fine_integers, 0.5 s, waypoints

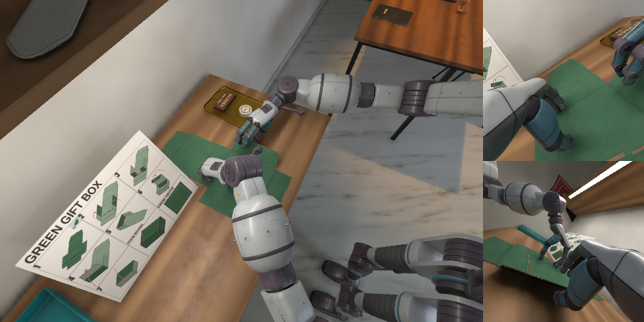R 661 -190 43, 21 59 -78, 27 73 62, 43, tips 22 26 153, 30 90 154, 6 91 154. L 686 -4 22, 0 -1 -100, -100 1 0, 61, tips 21 -17 154, 30 -98 155, 6 -98 154. Base. Camera 415 285 830, 26 -43 -87, -89 -46 -3
66117,-19044,4259,5039,28197,9882,4339,2205,2642,15307,2954,8975,15448,591,9067,15425,68579,-435,2218,22044,-22275,102,6083,2064,-1681,15381,3018,-9783,15492,595,-9825,15441,0,0,0

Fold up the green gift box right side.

62572,-13590,7140,5056,28220,9851,4335,2136,2595,15302,2956,8987,15451,591,9104,15431,68578,-330,784,22164,-22272,11,4613,2460,-2375,15284,2918,-9983,15492,584,-9903,15443,-4,5,4
